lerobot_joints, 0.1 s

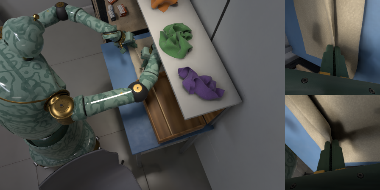R joints 107 32 -86 60 -121 134 -64, 608 -231 30, -40 20 -90, 63 -66 -42, 2. L joints 104 3 -87 81 -149 82 -74, 659 -99 32, 53 -26 -80, -56 60 -57, 2. Torso joints 130. Base. Camera 156 -701 1144, 27 29 -92, 73 -68 0
{"right_j1.pos": 107.4, "right_j2.pos": 32.0, "right_j3.pos": -85.8, "right_j4.pos": 60.4, "right_j5.pos": -121.3, "right_j6.pos": 134.4, "right_j7.pos": -63.9, "right_grip.pos": 2, "left_j1.pos": 104.3, "left_j2.pos": 3.2, "left_j3.pos": -87.0, "left_j4.pos": 80.5, "left_j5.pos": -149.3, "left_j6.pos": 82.2, "left_j7.pos": -74.4, "left_grip.pos": 2, "t1.pos": 130.1, "forward.pos": 0.0, "left.pos": 0.0, "turn_left.pos": 0.0}

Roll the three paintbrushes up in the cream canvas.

{"right_j1.pos": 107.8, "right_j2.pos": 31.3, "right_j3.pos": -86.7, "right_j4.pos": 58.8, "right_j5.pos": -121.5, "right_j6.pos": 135.1, "right_j7.pos": -65.2, "right_grip.pos": 16, "left_j1.pos": 104.3, "left_j2.pos": 3.2, "left_j3.pos": -87.1, "left_j4.pos": 80.5, "left_j5.pos": -149.3, "left_j6.pos": 82.3, "left_j7.pos": -74.4, "left_grip.pos": 0, "t1.pos": 130.0, "forward.pos": 0.0, "left.pos": 0.0, "turn_left.pos": 0.0}
